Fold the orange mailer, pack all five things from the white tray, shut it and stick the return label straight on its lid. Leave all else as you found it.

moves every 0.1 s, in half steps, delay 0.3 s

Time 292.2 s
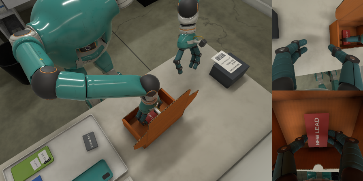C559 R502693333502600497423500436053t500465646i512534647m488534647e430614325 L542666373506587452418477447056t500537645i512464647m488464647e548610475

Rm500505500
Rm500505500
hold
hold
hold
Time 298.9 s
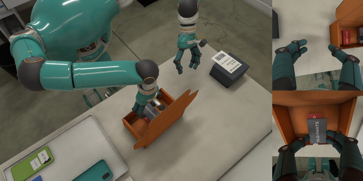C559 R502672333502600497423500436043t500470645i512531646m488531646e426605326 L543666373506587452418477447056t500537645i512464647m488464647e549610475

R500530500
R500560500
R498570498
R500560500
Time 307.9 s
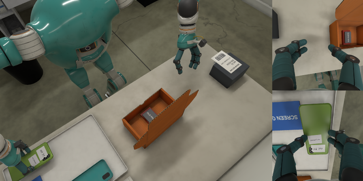C559 R392680288500600499442501581054t500464646i512535647m488535647e329623330 L542665373506587452418477447056t500537645i512464647m488464647e549610475

R605488525500498498500e577464464
R607488523500498498500e579460470
R607486523498498498500e583464474
R605488525500498498500e587470478
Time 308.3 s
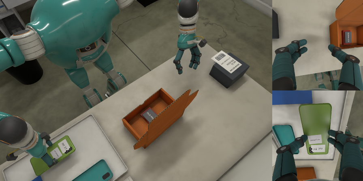C559 R417676293501600499440501580054t500464646i512535647m488535647e347614320 L542666373506587452418477447056t500537645i512464647m488464647e549610475

R603488525500498498500e590472484
R605486527498498498500
R603488529498498498500
R601492533500498496500
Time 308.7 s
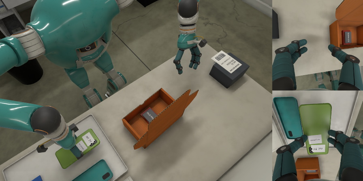C559 R437674298501600498440502580054t500464646i512535647m488535647e361608315 L542666373506587452418477447056t500537645i512464647m488464647e549610475

R601494539500498496500
R597496545498498498500e592488510
R595498550498498498500e590488516
R593500554e589494520
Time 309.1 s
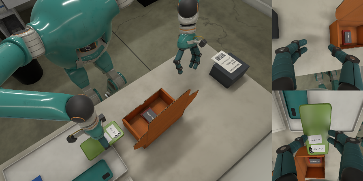C559 R459671305503600497439504579054t500464646i512535647m488535647e382604314 L542666373506587452418477447056t500537645i512464647m488464647e549610475

R591504556500498498500e589500524
R589504556e587504528
R591502556498498498500e587506534
R591502556e587506542
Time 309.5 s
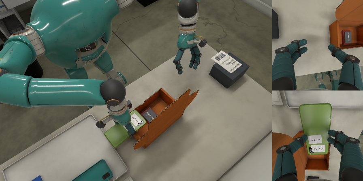C559 R480671316503600496438505578054t500464646i512535647m488535647e402603317 L542666373506587452418477447056t500537645i512464647m488464647e549610475

R583502552498498498500
R551500533500498498500
R516500512
hold
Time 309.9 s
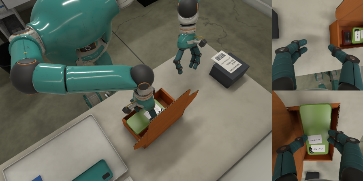C559 R502672329504600495436506577054t500464646i512535647m488535647e426605327 L543666373506587452418477447056t500537645i512464647m488464647e549610475

hold
R504522496
R508544492
R506548492
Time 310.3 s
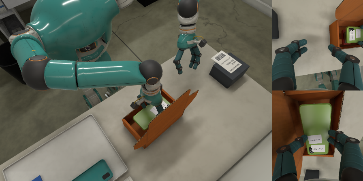C559 R504672330504600495436506577054t500464646i512535647m488535647e428605328 L542666373506587452418477447056t500537645i512464647m488464647e549610475

R504538496
R500534498
R500528500
R498516500
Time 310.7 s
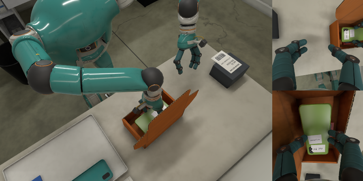C559 R506681329504600495436506577054t500464646i512535647m488535647e430609327 L543666373506587452418477447056t500537645i512464647m488464647e549610475

hold
hold
R500502500
Rt500517496i500488498m500488498
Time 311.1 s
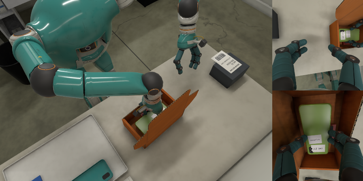C559 R505685329504600495436506577054t500464646i512535647m488535647e430612326 L542666373506587452418477447056t500537645i512464647m488464647e549610475

Rt500505499i500497500m500497500
Rt500497500i500504500m500504500
Rt500495500i500505500m500505500
Ri500506500m500506500
Rt500497500i500505500m500504500
Ri500502500m500501500
Ri500499500
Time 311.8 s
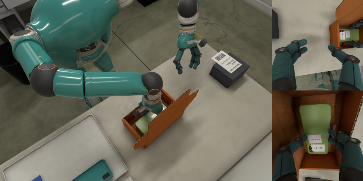C559 R505685329504600495436506577059t500461646i512537647m488538647e430612326 L542666373506587452418477447056t500537645i512464647m488464647e549610475

Ri500499500
R500494500
R500462502
R494430500
R476426491500492500500
R455442479500484502500
